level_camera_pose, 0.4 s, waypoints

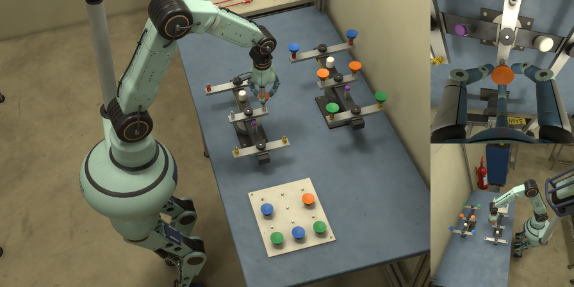R 35 1422 1340, 0 100 0, 13 0 99, 35, tips 0 -25 146, 23 13 146, -22 12 146. Base. Camera 1597, -7 78 62, 100 9 0
R509856585500600500513500599035t500500500i500500500m500500500 B500500500

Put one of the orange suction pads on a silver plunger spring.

R509858585500600500513500599020t500507497i490495496m511494495
